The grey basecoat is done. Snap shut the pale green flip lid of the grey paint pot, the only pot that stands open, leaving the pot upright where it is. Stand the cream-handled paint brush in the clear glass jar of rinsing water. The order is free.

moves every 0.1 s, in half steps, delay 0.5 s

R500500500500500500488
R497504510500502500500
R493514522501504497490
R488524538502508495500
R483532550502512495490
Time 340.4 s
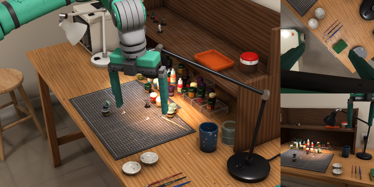C531 R496676522507600503591494460128e453610609

R478542567502516495500
R473550581504518492490
R471554588504520492500
R469554589506522492490
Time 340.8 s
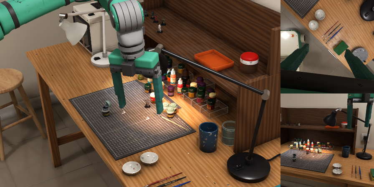C531 R495678526509600503590493457106e452611611

R468554591506522492500
R468550591506520492500
R468548591508520491500
R468548591508522491500
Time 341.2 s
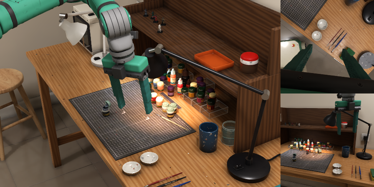C531 R490688541515599504584490446086e442616625

R466546592508522491500
R466544592508520491500
R464544593509522490500
R462542593510522492500
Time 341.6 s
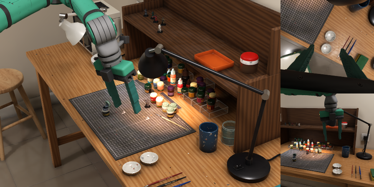C531 R483700561522597505573487433076e424622641

R462540593510522492500
R463538595511522490500
R463536595511522490500e381498509
R460534594512522492500e387490503
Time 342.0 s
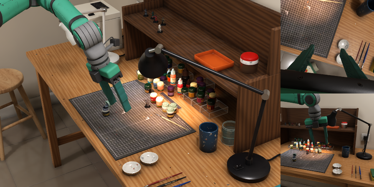C531 R476710582530595506560487421076e400627653

R462532593512522492500e393490497
R463530591512520492500e399488490
R466524579512518492500e418488488
R471520565510514492500e437488488
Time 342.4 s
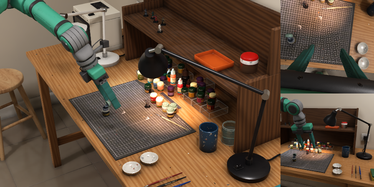C531 R468718600537593508546489412076e373630659

R478516548507510496500e457490492
R486510534505508496500e472494493
R492506520e484498495
Re493500498
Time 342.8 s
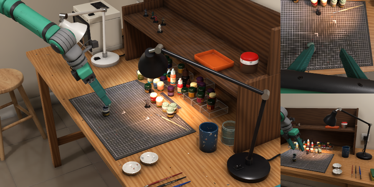C531 R459726623545589510528496404076e349628658

hold
hold
hold
hold
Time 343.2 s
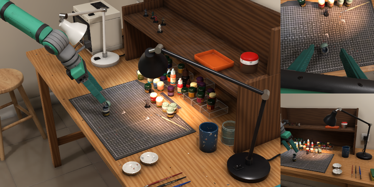C531 R455729633549586510520500402076e338626656

hold
R502498499
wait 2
R501500502500502500460
R508500506500502500460
R518500511500500500460
R528500514500500500464
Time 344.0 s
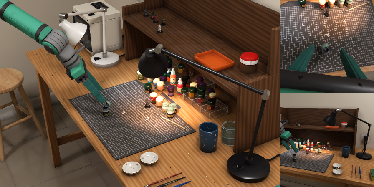C531 R455729633549586510521500402076e338626656

R536500517
R540502524
R541508526
R535520522
